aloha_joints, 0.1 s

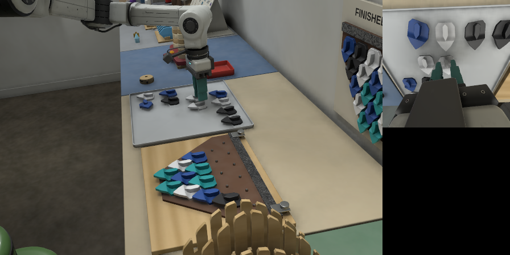R joints -67 71 93 95 -70 -87 -37, 806 124 846, 0 0 -100, 14 -99 0, 23. Torso joints 437. Base. Camera 627 -957 1334, 11 87 -48, 98 -18 -10
[-1.172, 1.235, 1.631, 1.655, -1.221, -1.516, -0.641, 0.24, 0.437, 0.000, 0.000, 0.000]

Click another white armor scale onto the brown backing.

[-1.169, 1.211, 1.646, 1.635, -1.196, -1.498, -0.641, 0.25, 0.437, 0.000, 0.000, 0.000]
